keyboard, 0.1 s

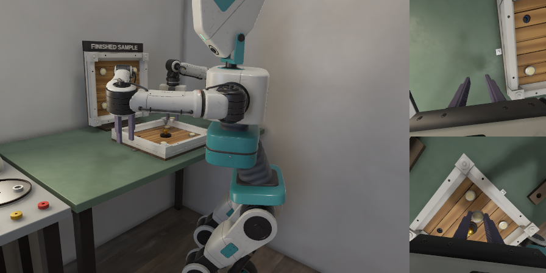R -146 372 1472, 0 100 0, 100 0 -7, 36. L -297 381 1122, 0 100 0, 65 0 76, 45. Base. Camera 476, 2 30 95, 100 -6 0

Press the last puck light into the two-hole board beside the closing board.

R> a20 r1 s13 q3 x10
